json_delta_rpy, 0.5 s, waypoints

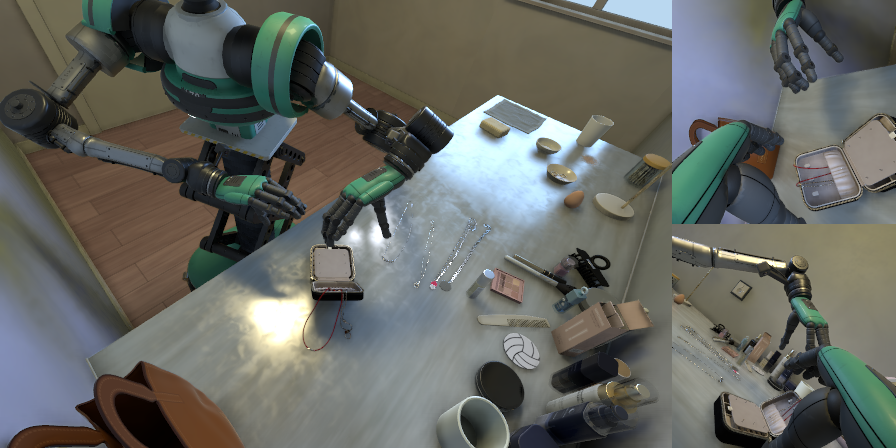R 255 285 127, -6 70 -71, -6 71 71, 96, tips 15 -12 123, 21 104 125, 4 107 125, -12 107 122, -27 101 104. L 280 457 180, 41 19 -89, -53 84 -6, 96, tips 15 12 123, 21 -105 125, 4 -106 125, -13 -107 122, -27 -101 104. Camera 656 506 621, -65 -16 -75, -36 93 11

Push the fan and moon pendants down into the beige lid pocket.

{"done": true}
